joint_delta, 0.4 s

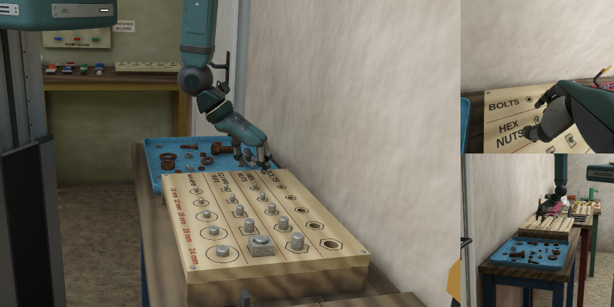R joints -12 69 113 -42 32, 525 130 122, 4 33 -94, 97 -22 -4, 27, tips 15 17 125, 15 76 126, 6 43 74. Torso joints 906. Base. Camera 817 -826 486, -32 89 -32, 93 36 5

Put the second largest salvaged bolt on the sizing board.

R382511460571433500t500500500i500500500m500500500 B500500500
